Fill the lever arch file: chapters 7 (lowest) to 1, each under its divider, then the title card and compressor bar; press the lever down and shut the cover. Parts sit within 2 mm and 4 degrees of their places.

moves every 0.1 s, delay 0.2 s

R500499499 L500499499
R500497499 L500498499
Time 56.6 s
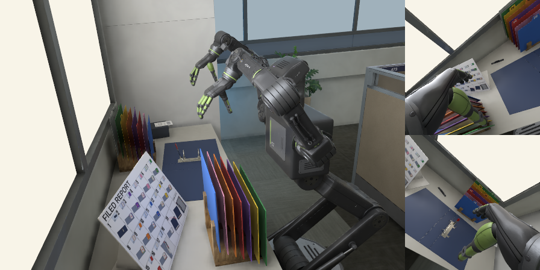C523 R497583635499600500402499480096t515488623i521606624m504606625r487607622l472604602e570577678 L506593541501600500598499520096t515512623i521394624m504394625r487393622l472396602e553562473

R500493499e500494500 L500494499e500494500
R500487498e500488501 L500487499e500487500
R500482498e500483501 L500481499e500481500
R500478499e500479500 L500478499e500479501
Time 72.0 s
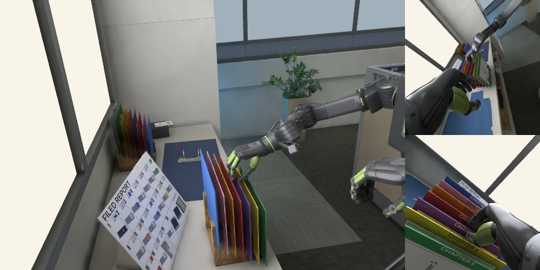C523 R519626475457590493411456486011t515534625i521560625m504559624r488560622l472562609e594608551 L582591384488597523547526416029t515475624i521431625m504431625r488430622l473428609e665573334

Rt500505500i500495500m500494500r500494500l501495500
Rt500501500i500495500m500495500
Ri500500499
Rt500500499i500500499m500495500r500499499
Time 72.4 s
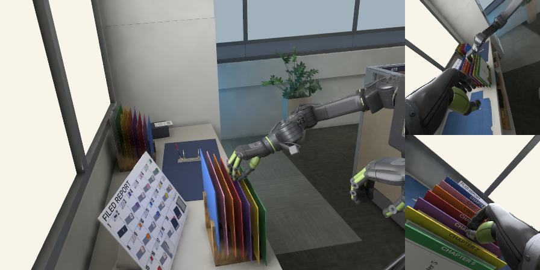C523 R519626475456589493412455486001t515539625i521555626m504556626r487553623l473554610e594608552 L582592384488597523547526416029t515475624i521431625m504431625r488430622l473428609e665574334

Rt502519493i499491497m500499499r501494497l500496500
Rt504535484i498482493m500497497r501493497
R500502501500500499500t506544475i498477489m501493495r501492497
Rr502492496l500498499
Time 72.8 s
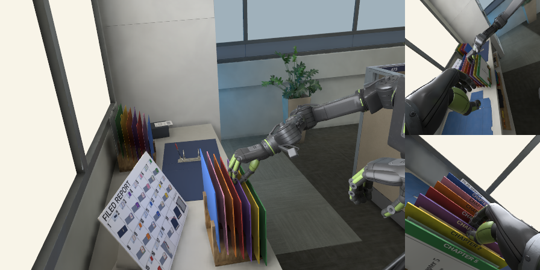C523 R519629476458590493411457486000t515538625i521553625m504553625r487553623l473552610e594608551 L581592384488597523547526416029t515475624i521431625m504431625r488430622l473428609e665574334

Ri498477489r502491496l501497498
Rt506541476m500492495l501496498
Ri498477488
hold
hold
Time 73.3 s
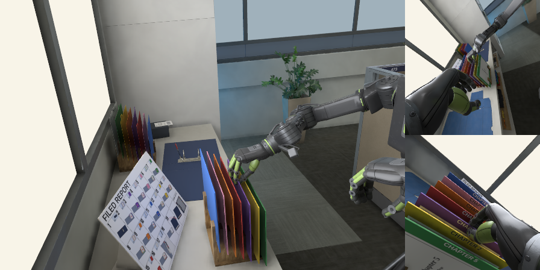C523 R519629475459591493410458485000t515540624i521552626m504553624r487553623l472552610e594608551 L581592384488597523547526416029t515475624i521431625m504431625r488430622l473428609e665574334

hold
R499499502
R499494502500501499500
R498485502500500496500
R497474501501499494500
R496462501503497490500m501493496l502497499
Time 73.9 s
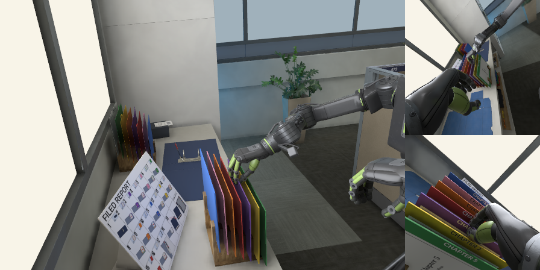C523 R519626476463593494409463484000t515540624i521552625m504553624r487553623l472551609e593606551 L581592384488597523547526416029t515475624i521431625m504431625r488430622l473428609e665574334

R496454501504496486500
R495446502503495485500
R494443502503495486500e485457481
R492440504502497489500i498475487r501494497l500501500
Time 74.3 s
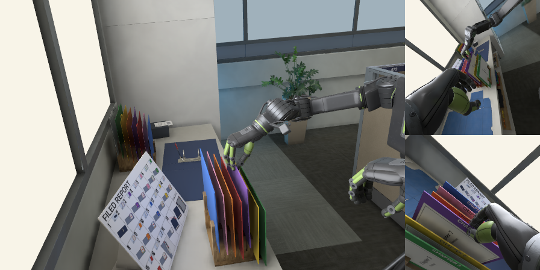C523 R518610476480598496405480477000t516541624i521553626m505553624r487551622l474549608e587593546 L581592384488597523547526416029t515475624i521431625m504431625r488430622l473428609e665574334

R492439505501498492500
R492439506501499494500
R491441508501500496500m500494497r501497499l499500500
R495450512499501495500
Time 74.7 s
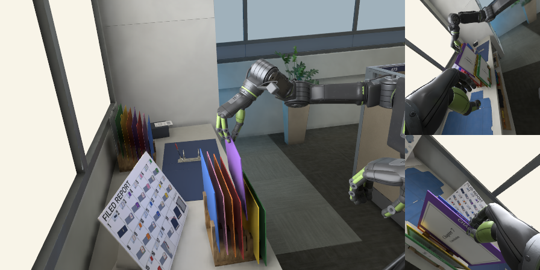C523 R515585477494600498404494473000t516541624i521553626m505552624r488549621l474549608e583575537 L581592384488597523547526416029t515475624i521431625m504431625r488430622l473428609e665574334

R500464519498503493500
R506484529496506491500
R511501538495509490500
R516517546493512488500e506514536
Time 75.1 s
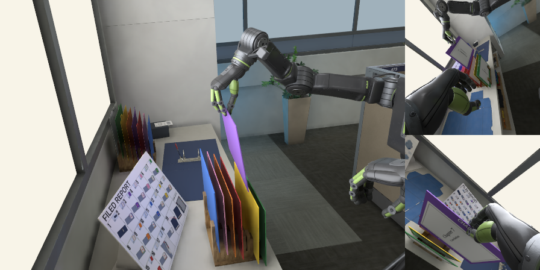C523 R515569485505600495403503477000t516541624i521553626m504552624r488550622l473549608e584564534 L581592384488597523547526416029t515475624i521431625m504431625r488430622l473428609e665574334

R520526550492513486500
R522530552492514485500
R523531551492514485500i498474486m500495498
R523531550492514486500
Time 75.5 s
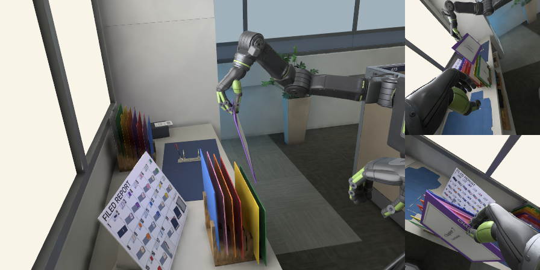C523 R523579504521596481402521494000t516541624i521553626m504552624r488550622l473549608e588573551 L581592384488597523547526416029t515475624i521431625m504431625r488430622l473428609e665574334

R523531551492513486500
R523531552492513485500
R523531552492513485500
R523531550492513485500
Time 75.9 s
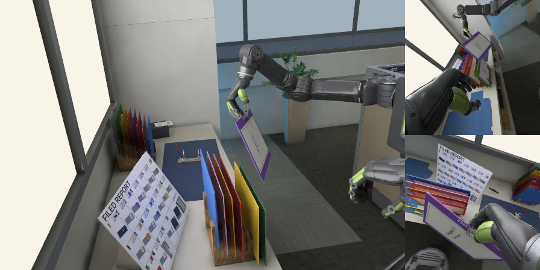C523 R535595528536585461411543511000t516541624i521553626m504552624r488550622l473549608e597583568 L581592384488597523547526416029t515475624i521431625m504431625r488430622l473428609e665574334

R524531550492514485500
R524531550493514485500e528508526
R523531549493513486500e529504524
R521527544493511488500
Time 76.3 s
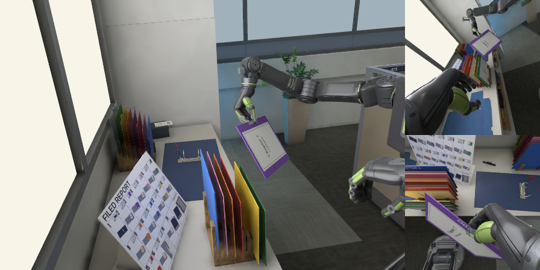C523 R544607546543572446424561521000t516541624i521553626m504552624r488550622l473549608e610589581 L581592384488597523547526416029t515475624i521431625m504431625r488430622l473428609e665574334

R518522537494509490500
R513515526496507492500
R508510516498505495500
R505504507499502497500
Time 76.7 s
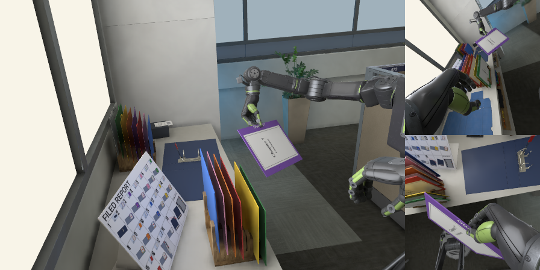C523 R551616562544560433437574525000t516541624i521553626m504552624r488550622l473549608e619590587 L581592385488597523547526416029t515475624i521431625m504431625r488430622l473428609e665574334

Rt504540476i498474485m501496498r500498499
hold
hold
hold
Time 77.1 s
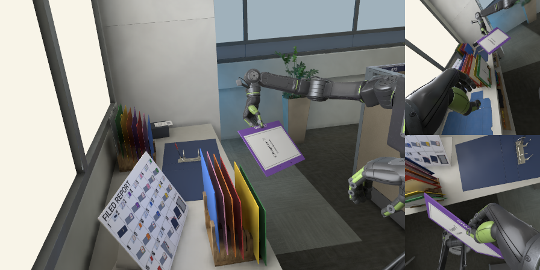C523 R552618564544558432440576525000t516540624i521552625m505552624r488550622l473549608e620590588 L581592384488597523547526416029t515475624i521431625m504431625r488430622l473428609e665574334

hold
hold
R501498498
hold
hold
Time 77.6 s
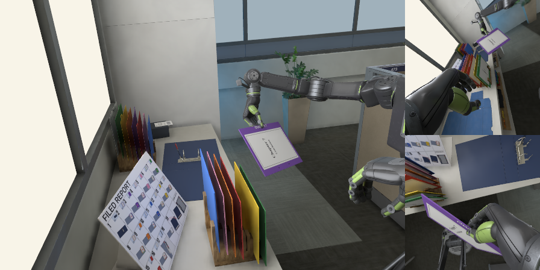C523 R552618563544558432439576525000t515540625i521552625m505552624r488551622l473549608e620590587 L581592384488597523547526416029t515475624i521431625m504431625r488430622l473428609e665574334

hold
B501499500
B503495500
R501499500i497475486m500497499 B507490499
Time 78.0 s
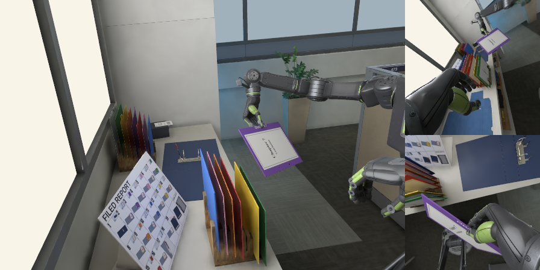C523 R552618563544558432439575525000t515540625i521552625m505552624r488551622l473549608e620590588 L581592384488597523547526416029t515475624i521431625m504431625r488430622l473428609e665574334

R500500501 B511485498
B515480498
B519474498
B522469497
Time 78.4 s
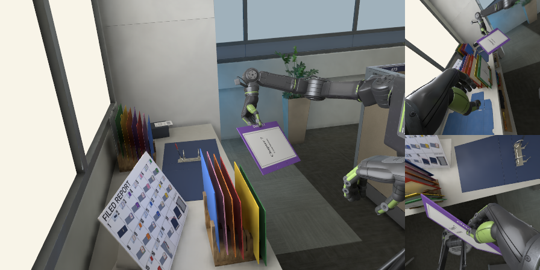C523 R548617568544559432439575526000t516540625i522552625m505552624r488551622l473549608e615590593 L576592390488597523547526416029t515475624i521431625m504431625r488430622l473428609e659574339

B525465496
B528461496
B531457496
B533454496
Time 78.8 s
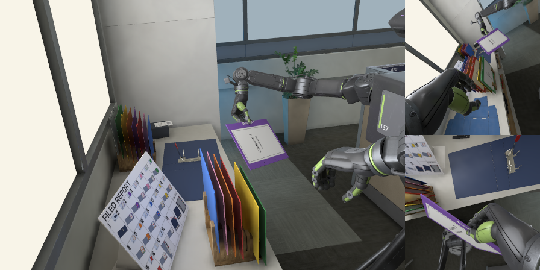C523 R536617583543558431440575526000t516540625i522552625m505552624r488551622l473549608e603590607 L562592404488597523546526415029t515475624i521431625m504431625r488430622l473428609e645574353

B535451495
B537447495
B539445495
R501499501499500500500 B541443495
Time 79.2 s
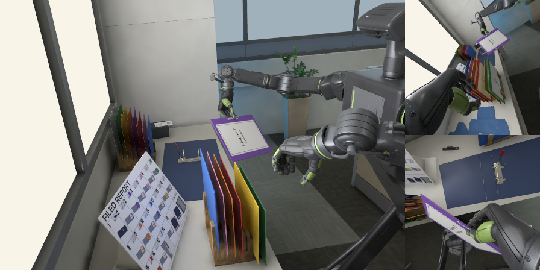C523 R521618601543558431440575527000t516540625i522552625m505552624r488551622l473549608e587590626 L545592421488597523545526414029t515475624i521431625m504431625r488430622l473428609e625574372

B542442494
R501499500 B542441494
B542440494
B543440494
